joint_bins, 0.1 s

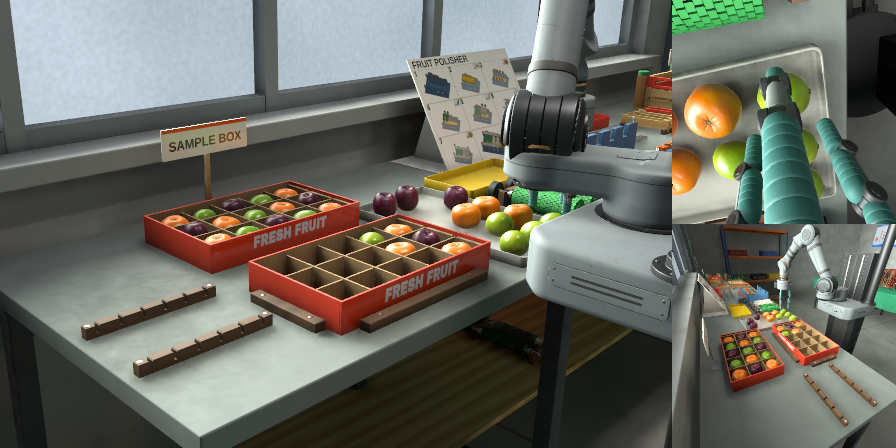R joints -18 85 23 116 -12 48 -22, 340 -246 72, 0 1 -100, -84 -54 -1, 61. Torso joints 694. Base. Camera -337 1021 497, 66 -67 -33, -71 -71 1

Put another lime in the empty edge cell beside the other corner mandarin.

127 130 133 130 131 119 129 122 128 128 128 128
